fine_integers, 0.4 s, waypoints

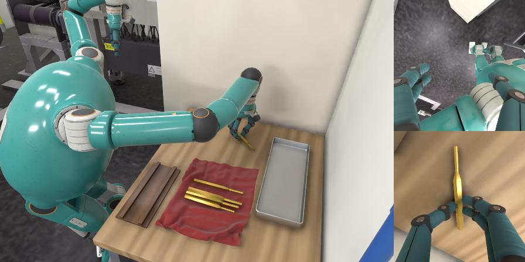R 607 -136 897, -7 -2 -100, -97 -22 7, 8, tips 0 -13 145, 12 12 146, -12 12 147. L 197 328 1101, -10 -1 -99, -1 -100 1, 106, tips 0 62 145, 12 -61 146, -12 -61 146. Base. Camera 208 -950 1583, 21 77 -60, 97 -26 1
60724,-13608,89747,24113,-19231,-686,778,0,-1302,14465,1151,1184,14620,-1151,1187,14662,19691,32760,110125,31284,-132,-1568,10650,0,6222,14527,1152,-6149,14611,-1151,-6126,14630,0,0,0

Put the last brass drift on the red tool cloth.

60712,-13640,92345,24087,-19226,-690,0,0,950,13265,1152,-538,13787,-1151,-745,13783,19712,32747,110101,31284,-133,-1570,10691,0,6290,14509,1152,-6089,14655,-1151,-6130,14623,3,4,-1
